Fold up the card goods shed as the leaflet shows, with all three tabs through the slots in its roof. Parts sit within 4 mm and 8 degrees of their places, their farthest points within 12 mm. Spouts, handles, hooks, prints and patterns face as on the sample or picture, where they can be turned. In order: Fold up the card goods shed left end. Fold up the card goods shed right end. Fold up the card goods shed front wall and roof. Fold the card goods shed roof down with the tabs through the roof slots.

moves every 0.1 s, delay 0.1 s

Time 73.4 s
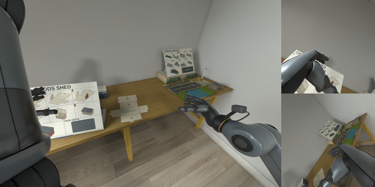C534 R553572335417516554556514582096t517487622i529606624m506607625r482607621e609606219 L411557322556524580570537440096t517513622i529394624m506393625r482393621e443489295 E521534

hold
Rt507504501i500503499m500501500
Rt537526501i501512494m500509498r500504499
Rt558556488i503527483m500525493r499513495
Rt552582468i504532476m500533487r497528485
Rt514590453i503525480m500531484r497531480
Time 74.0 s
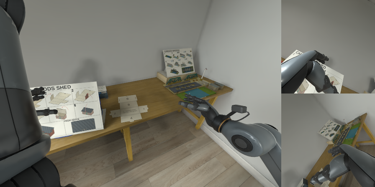C534 R553572335417516554556514582091t552509623i530616619m506617623r482611620e609606219 L411557322556524580570537439096t517513622i529394624m506393625r482393621e443489295 E521534

Rt485567461i502513488m500522484
Rt481533481i501506494m500509492r499508493
Rt488509497i500502498m500501499
Rt496493507i497478517m500474516r501489509
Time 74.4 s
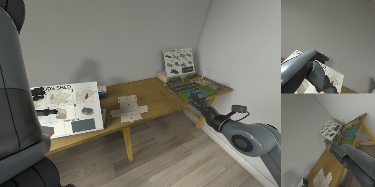C534 R553572335417516554556514582029t566599576i533638602m506650605r478641601e609606219 L411557322556524580570537439096t517513622i529394624m506393625r482393621e443489295 E521534

Rt491479512i494443528m500428516r505446519
Rt481466511i492420522m500402482r508409496
Rt468457502i493431507m500423455r507414458
Rt471464495m500464455r503451450
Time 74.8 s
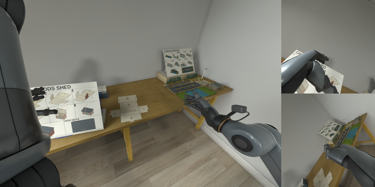C534 R553572335417516554556514582000t555583587i527590628m506580621r484588620e609606219 L411557322556524580570537439096t517513622i529394624m506393625r482393621e443489295 E521534

Rt480476495
Rt489489493i500496499m500498494
Rt491495495i500503501m500500498r500500495
R500499500t491496496i500505502
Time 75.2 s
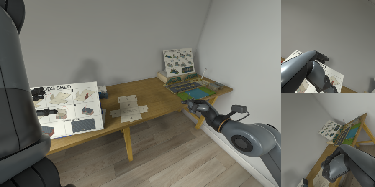C534 R553572335417516554556514582000t535548587i523539621m506544576r487540570e609606219 L411557322556524580570537439096t517513622i529394624m506393625r482393621e443489295 E521534

R499497499500499503500t492497495i501509503m500500499r500501497
R497494498500498507500t492496496i501509504e500500500
R496490498499498512500t492496495e500500500
R495486497499497517500t492496496e500500500
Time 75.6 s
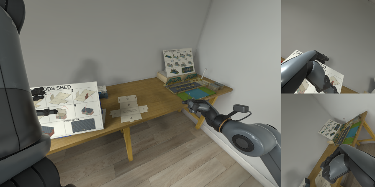C534 R552570335416511553554517582000t535547586i522534617m506544575r487540567e609606219 L411557322556524580570537439096t517513622i529394624m506393625r482393621e443489295 E521534

R496481496499496522500t493496495e499501500
R498477496498495526500t493495496e499501500
R501473496497495531500t493496496i501510504e499501501
R505470497496494535500t497499497i500504501e499501501
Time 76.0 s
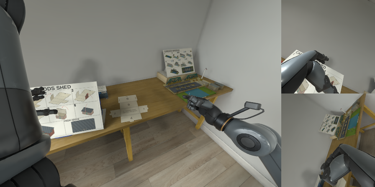C534 R551561333414485549542534584000t530542583i523543622m506544575r487540566e609607219 L411557322556524580570537439096t517513622i529394624m506393625r482393621e443489295 E521534

R512468498495494539500t498501498i500502501e499501501
R520467500494494543500t498501499i500500501e498501500
R529470503492494547500t497502499e498502500
R537474506491494550500i500499500e498503500
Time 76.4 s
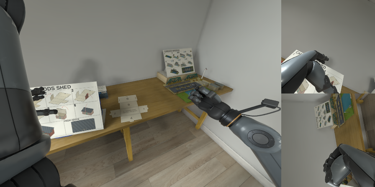C534 R557546333431443545508555583000t526542581i523547624m506544575r487540566e608607219 L411557322556524580570537439096t517513622i529394624m506393625r482393621e443489295 E521534

R545480509490495552500i500501500e498503501
R552488513488495554500e497503501
R557499516487495556500t500501499e497503501
R560511519486496558500i500502501e497502501
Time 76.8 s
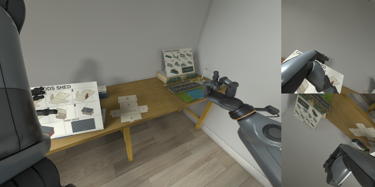C534 R578536337485416553456553572000t524543581i523547624m506544575r487540566e608607220 L411557322556524579570537439096t517513622i529394624m506393625r482393621e443489295 E521534

R559523521486497558500e498502501
R555530520486497558500i500501500e498501501
R549535517486497557500e500500501
R540538514486498556500e501499501
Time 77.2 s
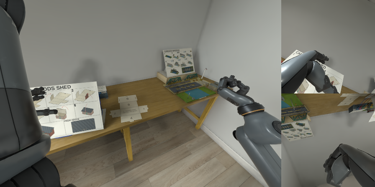C534 R606546346547445569422511562000t524543581i524548624m506544575r487540566e607608220 L411557322556524580570537439096t517513622i529394624m506393625r482393621e443489295 E521534

R531540511487498554500i500501500e501499502
R521542509486498552500e501499502
R512545508486499549500e501499502
R503544506486499546500e501498502
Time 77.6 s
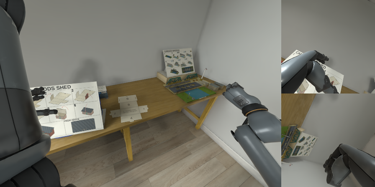C534 R621566351564509576432460562000t524543581i523547624m506544575r487540566e608607221 L411557322556524580570537439096t517513622i529394624m506393625r482393621e443489295 E521534

R497543503485499542500e501498502
R491539501485499538500e501498502
R487535499486499535500e501499502
R485530498487499531500e502499501
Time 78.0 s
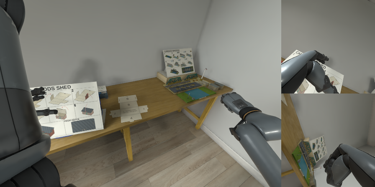C534 R619587353540560569465441573000t524543581i523547624m506544575r487540566e608607222 L411557322556524580570537440096t517513622i529394624m506393625r482393621e443489295 E521534

R485526497488499526500e502498501
R486520496489499521500e501498501
R487515496491499517500e501499500
R489511496493499513500e501499500
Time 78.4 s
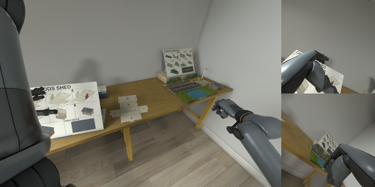C534 R611599351510582556488445583000t524543581i523547624m506544575r487540566e608607222 L411557322556524580570537439096t517513622i529394624m506393625r482393621e443489295 E521534

R492507497496500509500e501499500
R496503499498500505500
hold
R500500500
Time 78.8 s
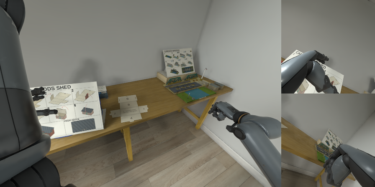C534 R607603350497586550495450586000t524543581i523547624m506544575r487540566e609606222 L411557322556524580570537439096t517513622i529394624m506393625r482393621e443489295 E521534

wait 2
Lt501500500i500499500
Lt524485503i501493497m500495499r500499500
Lt552456495i502478488m500484496r499490497
Lt559426476i504469479m500468489r498480491
Lt532410457i503471477m500466484r497475486
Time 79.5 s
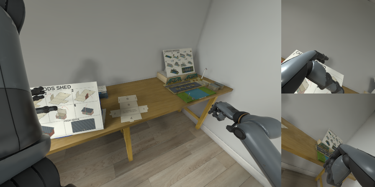C534 R607603350497586550495450586000t524543581i523547624m506544575r487540566e609606222 L411557322556524580570537439096t541499624i530387621m506387624r482390621e443489295 E521534

Lt493422456i502484485m500472482r497475481
Lt477452472m500486489r498483486
Lt486484491m500495495r499494495
Lt495501503i499508507m500512509r500504504
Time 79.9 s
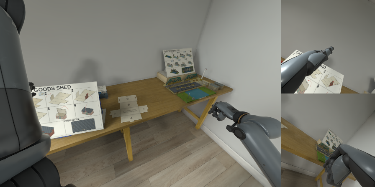C534 R607603350497586550495450586000t524543581i523547624m506544575r487540566e609606222 L411557322556524580570537439031t568404577i533362603m506350605r479361602e443489295 E521534

Lt495516511i496539523m500556521r504535519
Lt485529513i492572523m500594497r507580508
Lt472540506i493573512m500589465r508590473
Lt468541496m500552454r505564449
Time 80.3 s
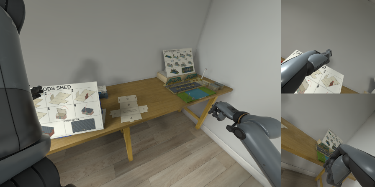C534 R607603350497586550495450586000t524543581i523547624m506544575r487540566e609606222 L411557322556524580570537439000t558413585i528400625m506404624r482396619e443489295 E521534

Lt475529493r501524456
Lt486516496m500503490
Lt492506495i500498500m500501494r500501494
Lt491504494i500496501m500500496r500500498
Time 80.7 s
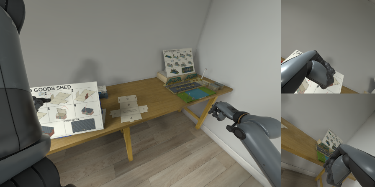C534 R607603350497586550495450586000t524543581i523547624m506544575r487540566e609606222 L411557322556524580570537439000t534452587i523458622m506456579r487460569e443489295 E521534

L499500499t491504496i501492503
L497500498498499501500t491504494i501489505
L493501497497497502500t491505495
L491501496496496503500t492504494e506504508
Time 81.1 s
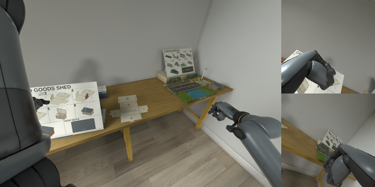C534 R607603350497586550495450586000t524543581i523547624m506544575r487540566e609606222 L411557321555525580570537439000t534453587i523465618m506456575r487460567e443489295 E521534

L488500494494496503500t492505495e508507511
L486500493493495504500t492505494e510508512
L483499491492493505500t492506495e511509514
L481497489491491506500t492506494e513511515
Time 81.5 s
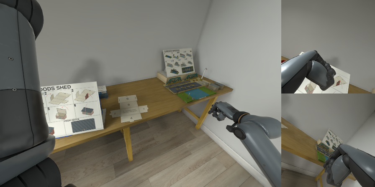C534 R607603350497586550495450586000t524543581i523547624m506544575r487540566e609606222 L405557319548535580572536441000t535454586i522466617m506456575r487460567e446491299 E521534

L480495488491491507500t493506494i501483508e514513517
L479492488490490508500t494503496i501488505e515517519
L478489487489489509500t498500498e516520521
L479485487489489510500i500500499e517523522
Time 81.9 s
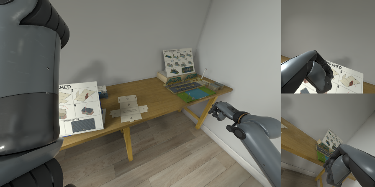C534 R607603350497586550495450586000t524543581i523547624m506544575r487540566e609606222 L396556314533550580577535446000t528459582i524450625m506456575r487460567e452497307 E521534

L481480488489488512500t498499498i500499500e518527522
L482476489489488513500t499500499e518531523
L486472491489488514500t500499499e517535522
L490468494490488515500e518540522
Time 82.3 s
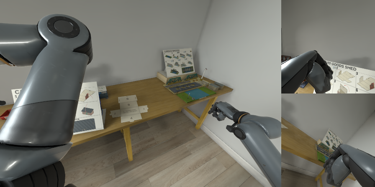C534 R607603350497586550495450586000t524543581i523547624m506544575r487540566e609606222 L386548308509567573579540453000t526459582i523454623m506456575r487460567e460509316 E521534

L495465499491489517500e517544520
L500464505491490518500i500497501e517549518
L506463511491491518500t500499498e517552515
L513463517492493519500e514556512
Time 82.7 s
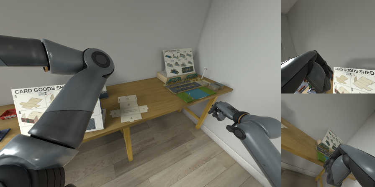C534 R607603350497586550495450586000t524543581i523547624m506544575r487540566e609606222 L382534306479576561575553460000t526459581i523454623m506456575r487460567e467527325 E521534

L520466524493495520500t500499498i500498500e512560507
L527471531493497520500t500499498e510564502
L534477538493500520500e509564496
L540485543494502519500e507565490
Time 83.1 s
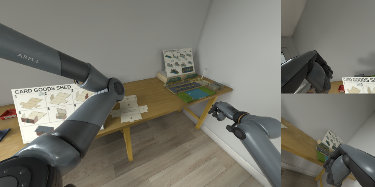C534 R607603350497586550495450586000t524543581i523547624m506544575r487540566e609606222 L389519316452573549560568458000t526458581i523454623m506456575r487460567e472553328 E521534

L545495546494505518500e504566485
L550505548493507516500e503563479
L557510545494508515500e499558475
L564509537496507514500e491549477
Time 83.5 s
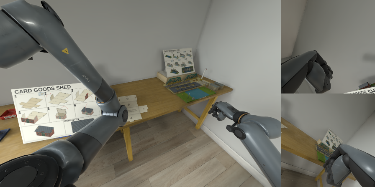C534 R607603350497586550495450586000t524543581i523547624m506544575r487540566e609606222 L408515335436562545537577448000t526458581i523454623m506456575r487460567e475581322 E521534

L568510529497505513500e485539480
L572515526499508511500e482533482
L580522533501520506500e478527484
L586528538501532499500e476519488
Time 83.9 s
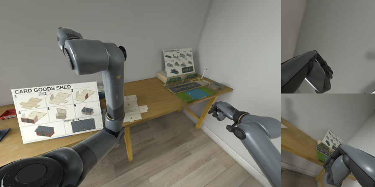C534 R607603350497586550495450586000t524543581i523547624m506544575r487540566e609606222 L438519350429550549516580442000t526458581i523454623m506456575r487460567e469600312 E521534

L587534534497537493500e477513492
L594536526494538491500e479506497
L608527518496537493500e484496505
L616516509500535495500e491485514
